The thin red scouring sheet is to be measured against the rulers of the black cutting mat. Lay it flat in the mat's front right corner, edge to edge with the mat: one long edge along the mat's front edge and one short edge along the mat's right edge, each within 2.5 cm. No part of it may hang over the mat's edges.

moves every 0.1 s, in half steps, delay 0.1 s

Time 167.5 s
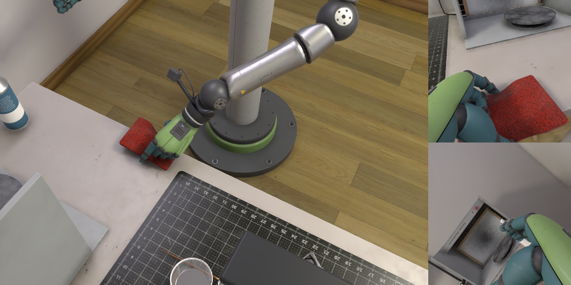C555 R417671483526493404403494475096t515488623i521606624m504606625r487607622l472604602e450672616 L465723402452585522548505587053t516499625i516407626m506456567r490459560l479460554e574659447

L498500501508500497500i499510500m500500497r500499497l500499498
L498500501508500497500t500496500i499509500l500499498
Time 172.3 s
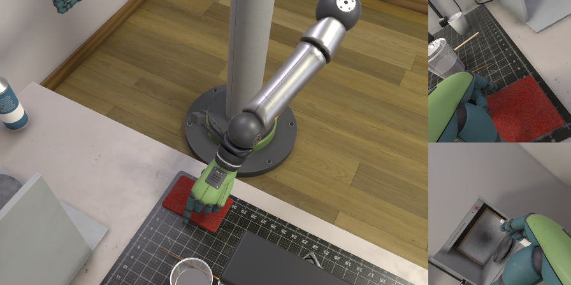C555 R417671483526493404403494475096t515488623i521606624m504606625r487607622l472604602e450672616 L494721362481598509548501588072t515513623i515395624m506456574r490459566l479461559e570645438

L502472503
L508456514
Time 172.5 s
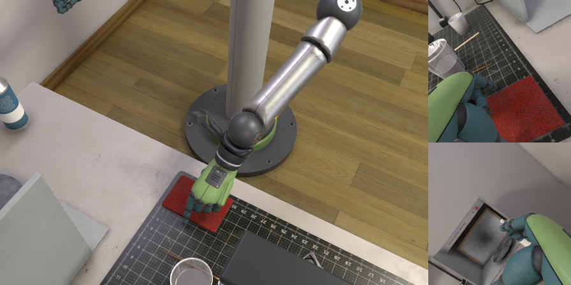C555 R417671483526493404403494475096t515488623i521606624m504606625r487607622l472604602e450672616 L495719362481598509548501588073t515513623i515394624m506456574r490459566l479461559e573643436

L514444529
L527434547
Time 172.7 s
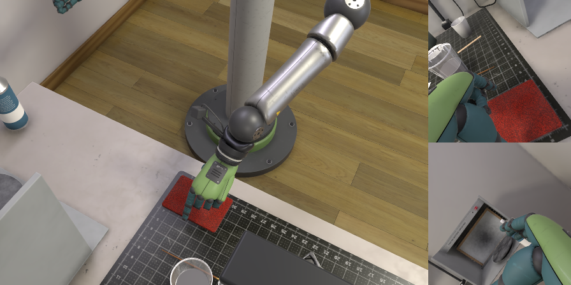C555 R417671483526493404403494475096t515488623i521606624m504606625r487607622l472604602e450672616 L495716364481598509548501588072t515513623i515394624m506456574r490459566l479461559e576642436

L534434564
L540444572
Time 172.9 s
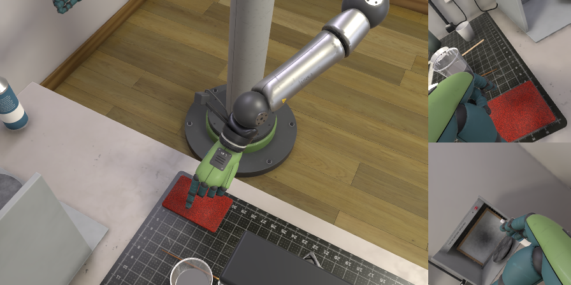C555 R417671483526493404403494475096t515488623i521606624m504606625r487607622l472604602e450672616 L499706370481598508548502588072t515513623i515394624m506456574r490459566l479461559e591638435

L540454572
L534468564e564480510
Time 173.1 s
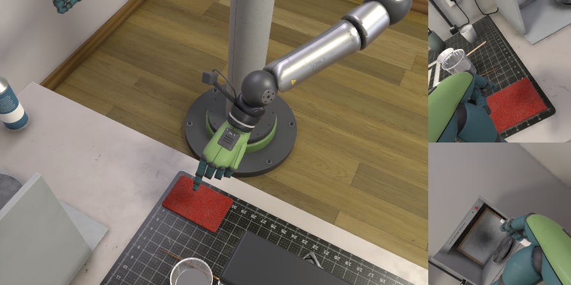C555 R417670483526493404403494475096t515488623i521606624m504606625r487607622l472604602e450672616 L502702376481598508548502588072t515513623i515394624m506456574r490459566l479461559e596637436

L525478548
L514490527
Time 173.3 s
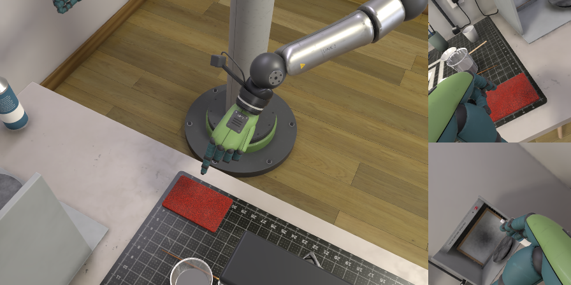C555 R417670483526493404403494475096t515488623i521606624m504606625r487607622l472604602e450672616 L506698383481598508548502588072t515513623i515394624m506456574r490459566l479461559e603635437

hold
hold
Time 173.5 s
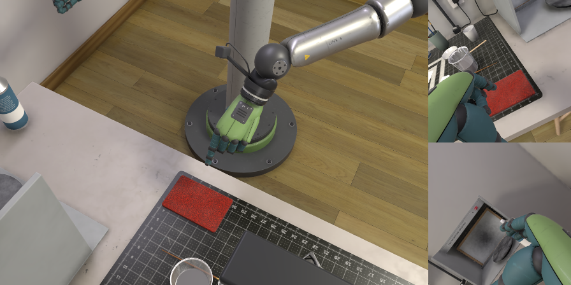C555 R417670483526493404403494475096t515488623i521606624m504606625r487607622l472604602e450672616 L508696386481598508548502588072t515513623i515394624m506456574r490459566l479461559e607634438

hold
hold
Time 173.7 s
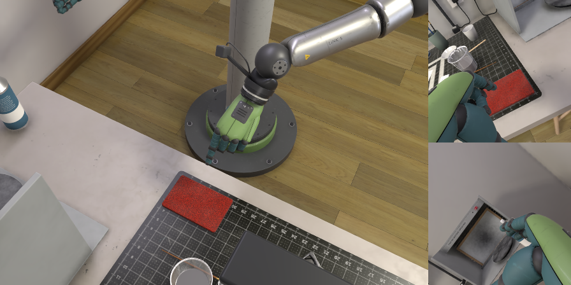C555 R417671483526493404403494475096t515488623i521606624m504606625r487607622l472604602e450672616 L508696386481598509548502588072t515513623i515394624m506456574r490459566l479461559e607634438

hold
hold
